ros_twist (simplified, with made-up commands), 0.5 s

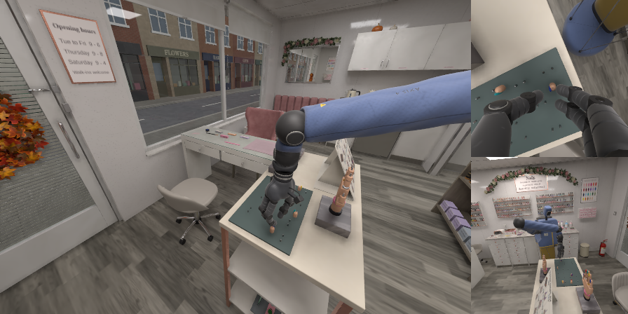R 590 28 934, -1 0 -100, -73 69 0, 21, tips 0 -22 176, 15 21 178, -15 21 178. Camera 142 28 1412, 83 30 -47, 34 -94 0

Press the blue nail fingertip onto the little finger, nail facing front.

twist: {linear: {x: -0.004, y: 0.007, z: -0.028}, angular: {x: 0.00, y: 0.00, z: -0.02}}
gripper: {position: 0.021}
thumb: {thumb_x: 0.000, thumb_y: 0.000, thumb_z: 0.000}
index: {index_x: 0.000, index_y: 0.000, index_z: 0.000}
middle: {middle_x: 0.000, middle_y: 0.000, middle_z: 0.000}
